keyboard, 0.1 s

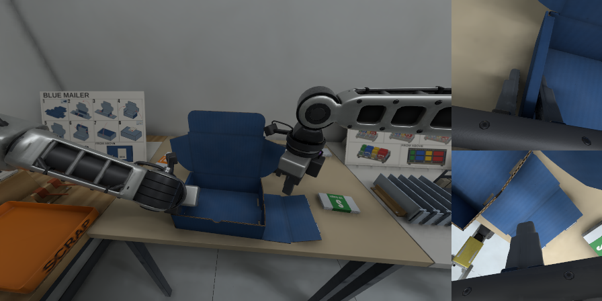R 157 290 264, 0 100 2, 64 -1 77, 0. L -125 377 312, -1 80 60, 99 7 -8, 20. Base. Camera 402, 0 55 83, 100 0 0

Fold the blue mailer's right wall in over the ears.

R> d14 f3 s1 e7
